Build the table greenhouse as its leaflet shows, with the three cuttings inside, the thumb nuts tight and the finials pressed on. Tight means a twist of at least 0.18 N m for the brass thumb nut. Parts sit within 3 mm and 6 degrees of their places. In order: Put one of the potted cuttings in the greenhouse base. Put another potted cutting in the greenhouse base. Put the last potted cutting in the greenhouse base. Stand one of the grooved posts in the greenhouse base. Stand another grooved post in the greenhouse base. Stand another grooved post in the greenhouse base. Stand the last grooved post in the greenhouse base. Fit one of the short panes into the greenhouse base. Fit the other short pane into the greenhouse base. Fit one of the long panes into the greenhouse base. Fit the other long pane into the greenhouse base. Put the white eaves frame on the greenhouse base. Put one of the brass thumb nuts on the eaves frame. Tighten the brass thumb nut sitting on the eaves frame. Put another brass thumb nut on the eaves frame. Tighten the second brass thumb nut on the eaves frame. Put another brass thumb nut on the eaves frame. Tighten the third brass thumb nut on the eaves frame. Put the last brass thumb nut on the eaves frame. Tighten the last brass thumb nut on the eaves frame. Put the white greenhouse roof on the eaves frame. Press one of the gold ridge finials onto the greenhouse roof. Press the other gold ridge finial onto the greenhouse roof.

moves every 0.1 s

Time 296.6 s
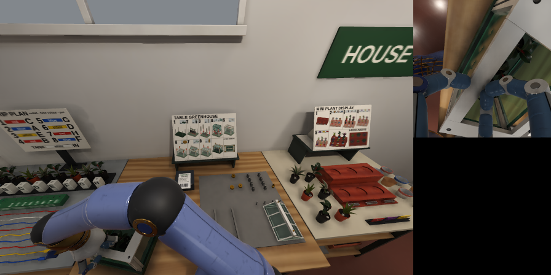C535 R406661292502600509517490598015t500475633i508509632m497509632e478563283

R500507500
R500506500
R500504500
hold
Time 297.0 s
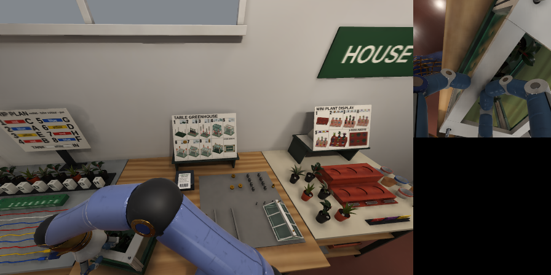C535 R406664292502600509517490598015t500475633i508509632m497509632e477564283

hold
Rt500510495i490492491m510491490
R500499500t500499500i499500500m501500500
Ri501500500m499500500
R501497500t500498500i502501500m498501500
R501488500t500498500i502501500
